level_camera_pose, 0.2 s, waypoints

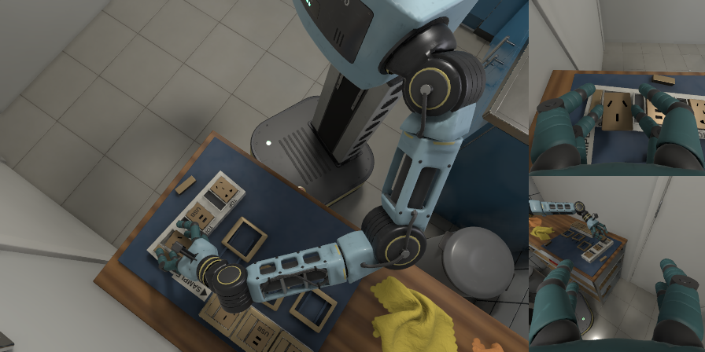R -240 579 605, -9 49 -87, -100 -5 7, 112, tips 19 -66 131, 19 66 131, -19 66 131, -19 -66 131. L -184 882 93, -63 63 45, 57 -1 82, 57, tips 19 37 131, 19 -36 131, -19 -26 134, -19 28 135. Base. Camera 987, 2 96 27, 100 -2 0
R440645401491549413400495507112t500500500i500500500m500500500r500500500 L454721273437563545557499582057t500500500i500500500m500500500r500500500 B500500500

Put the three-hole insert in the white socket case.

R440645401491549413400494507112 L449722275440562551564500577057m500515497r500485497
